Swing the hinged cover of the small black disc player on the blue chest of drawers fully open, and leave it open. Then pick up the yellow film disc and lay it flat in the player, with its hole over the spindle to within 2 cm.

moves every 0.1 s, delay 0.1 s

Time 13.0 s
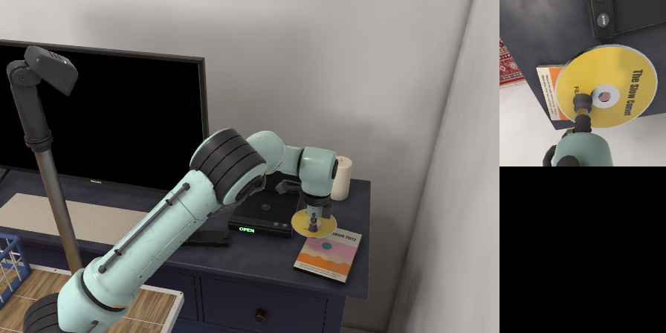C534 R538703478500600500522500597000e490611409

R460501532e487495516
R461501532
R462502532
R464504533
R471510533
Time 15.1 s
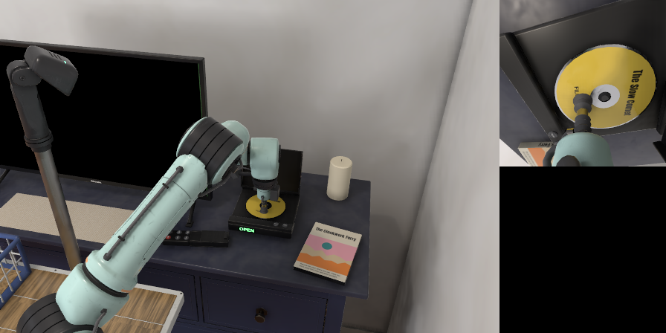C534 R509715509500600500522500597000e481618433

hold
hold
R499501500500500500530
hold
hold
R499500500
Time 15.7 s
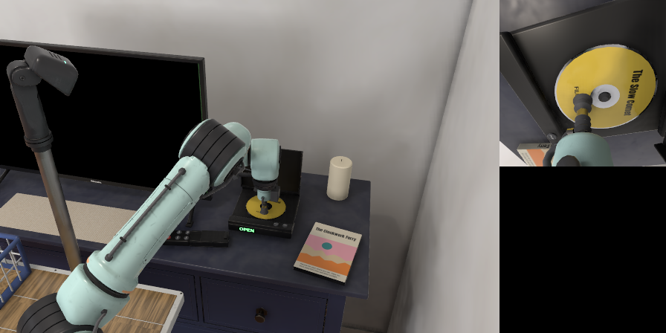C534 R509716509500600500522500597000e482619432

hold
hold
hold
R499497499
R499492499
R498484498
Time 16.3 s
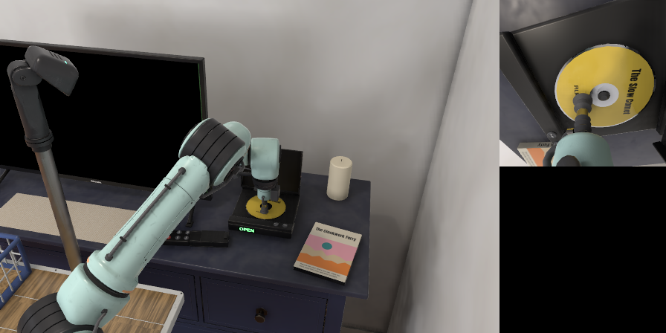C534 R509715509500600500522500597040e481618432

R498478497
R497470492
R496465485
R494462479
R493464476
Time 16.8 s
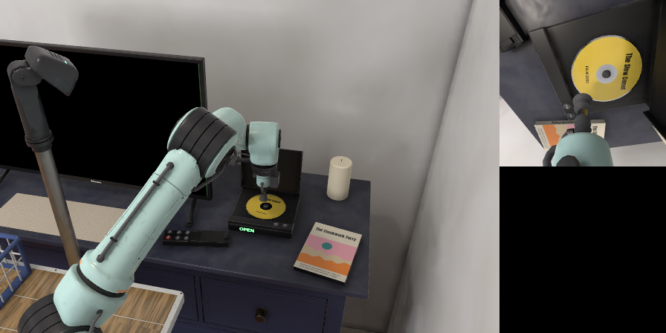C534 R508699504500600500522500597040e478610426

R494473480
R496483487e495487484
R498492494
hold
hold
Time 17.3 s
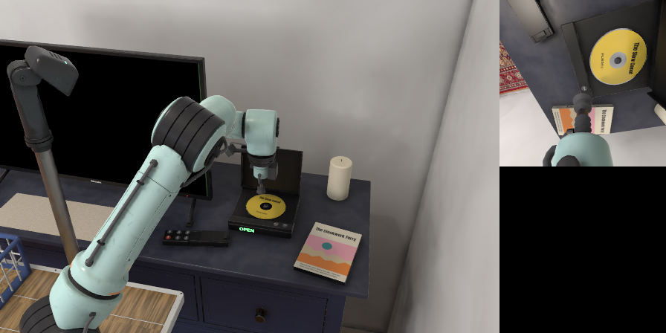C534 R506688497500600500522500597040e474600417

hold
R499500499
hold
R499500498
hold
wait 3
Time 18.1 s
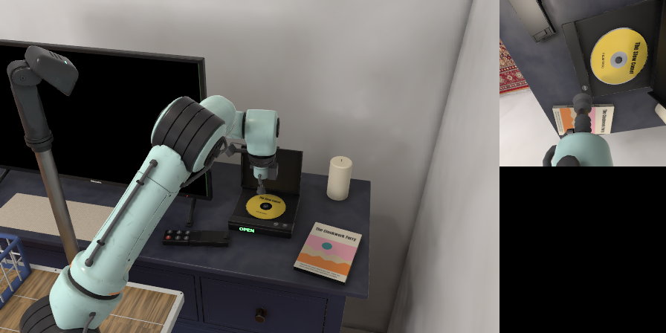C534 R507688496500600500522500597040e474600417

hold
hold
hold
hold
hold
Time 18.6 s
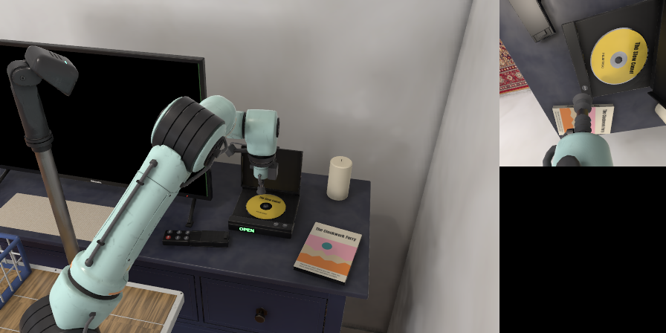C534 R507688496500600500522500597040e474600417

done
